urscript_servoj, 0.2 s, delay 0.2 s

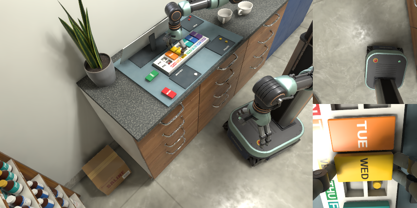R joints 23 17 69 16 -92 64, 532 -369 57, 0 0 -100, 35 -94 -1, 69, tips 0 -44 145, 12 42 146, -12 42 146. L joints 20 1 87 1 -108 90, 522 242 124, 0 0 -100, 0 -100 0, 126, tips 0 75 145, 12 -74 147, -12 -74 147. Torso joints 932. Base. Camera 931 496 918, -14 -56 -82, -90 41 -13
servoj([0.3943, 0.2897, 1.2002, 0.2716, -1.6099, 1.1106]) # right
rq_move(116) # right
set_thumb([0.000, -0.044, 0.145]) # right
set_index([0.012, 0.042, 0.146]) # right
set_middle([-0.012, 0.042, 0.146]) # right
servoj([0.3565, 0.0119, 1.5252, 0.0109, -1.8811, 1.5696]) # left
rq_move(0) # left
set_thumb([0.000, 0.075, 0.145]) # left
set_index([0.012, -0.074, 0.147]) # left
set_middle([-0.012, -0.074, 0.147]) # left
set_torso([0.932])
set_base([0.000, 0.000, 0.0000])

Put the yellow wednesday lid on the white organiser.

servoj([0.3929, 0.2895, 1.1997, 0.2715, -1.6083, 1.1103]) # right
rq_move(100) # right
set_thumb([0.000, -0.047, 0.145]) # right
set_index([0.012, 0.046, 0.146]) # right
set_middle([-0.012, 0.046, 0.146]) # right
servoj([0.3561, 0.0120, 1.5266, 0.0110, -1.8819, 1.5696]) # left
set_base([0.000, 0.000, 0.0003])
